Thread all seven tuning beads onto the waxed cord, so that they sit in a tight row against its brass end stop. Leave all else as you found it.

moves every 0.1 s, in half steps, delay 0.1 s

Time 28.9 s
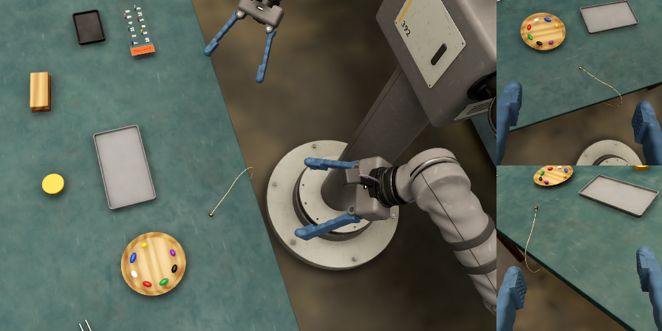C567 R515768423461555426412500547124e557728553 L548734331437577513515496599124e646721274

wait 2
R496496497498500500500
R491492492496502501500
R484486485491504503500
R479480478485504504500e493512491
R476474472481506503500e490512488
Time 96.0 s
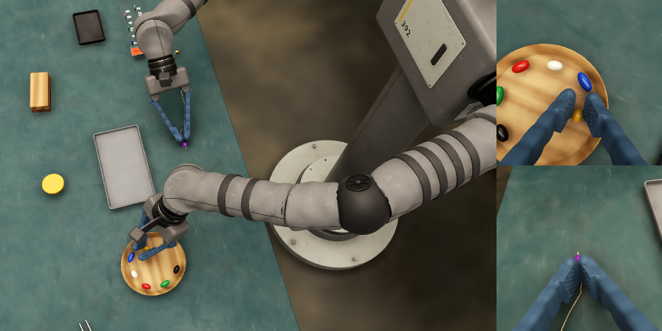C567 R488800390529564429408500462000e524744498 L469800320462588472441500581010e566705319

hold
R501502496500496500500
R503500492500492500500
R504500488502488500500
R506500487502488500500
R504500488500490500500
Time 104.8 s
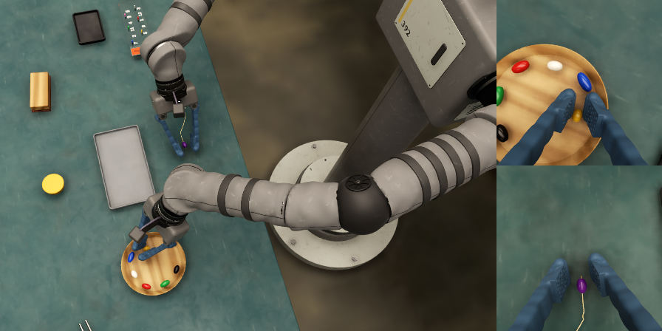C567 R491800383522584451409499458022e518733487 L469800320462588472441500581010e566705319

R499504504502500500500
R499504504502500500486
hold
hold
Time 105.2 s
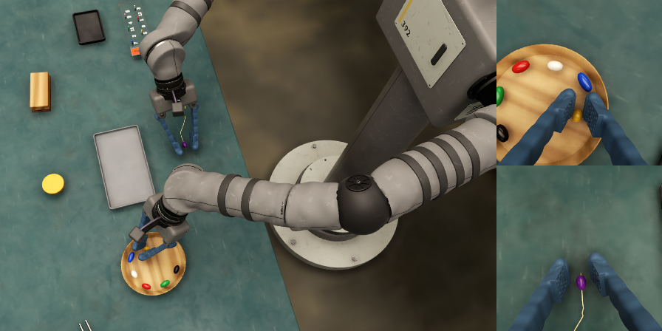C567 R491801384522584451409500458022e518733487 L469800319462588472441500581010e566705319

hold
hold
R500502500500500500497
hold
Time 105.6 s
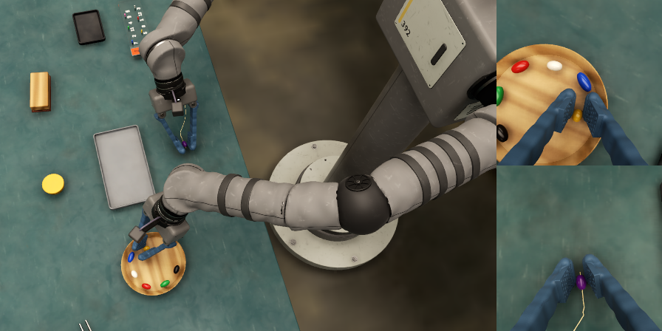C567 R491801384523585452409500458009e518733487 L469800320462588472441500581010e566705319

R500500500500500500497
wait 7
R495500507
R492500515
R488500522
R490500523500500500515
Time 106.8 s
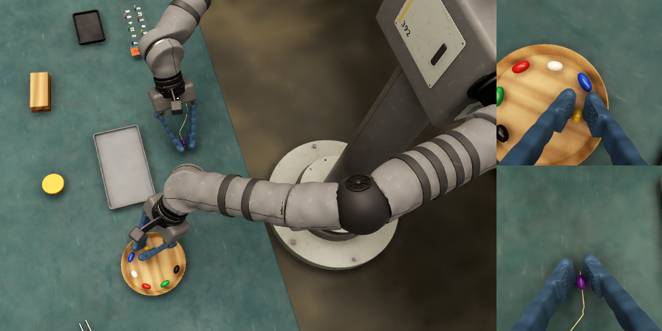C567 R490801386523585452409500458009e518733488 L469800319462588472441500581010e566705319

R493500517
hold
hold
hold
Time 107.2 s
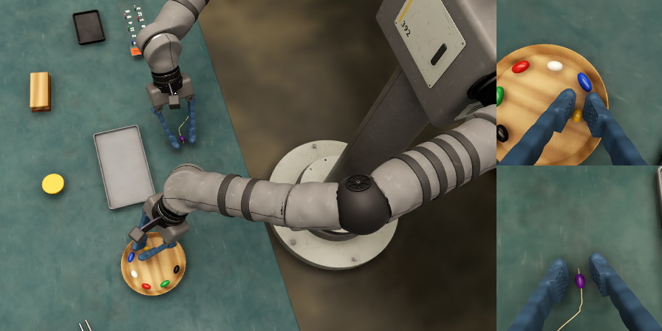C567 R489800388522584451409500458024e518733490 L469800319462588472441500581010e566705319

hold
hold
R500498500
R500492500
